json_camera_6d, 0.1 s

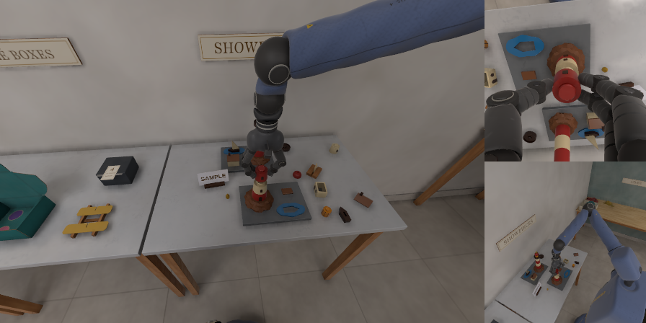R 69 32 650, 1 73 69, -100 -4 5, 36, tips 0 -29 177, 15 29 178, -15 29 178. Base. Camera 651, 0 -72 -69
{"arm": {"position": [0.069, 0.032, 0.650], "rotation": [-0.057, 0.687, -0.724, -0.998, -0.035, 0.046], "gripper": 0.036, "thumb": [0.000, -0.029, 0.177], "index": [0.015, 0.029, 0.178], "middle": [-0.015, 0.029, 0.178]}, "base": [0.000, 0.000, 0.000]}

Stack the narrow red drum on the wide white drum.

{"arm": {"position": [0.069, 0.040, 0.648], "rotation": [-0.062, 0.680, -0.730, -0.998, -0.038, 0.049], "gripper": 0.021, "thumb": [0.000, -0.021, 0.174], "index": [0.015, 0.023, 0.176], "middle": [-0.015, 0.022, 0.176]}, "base": [0.000, 0.000, 0.000]}
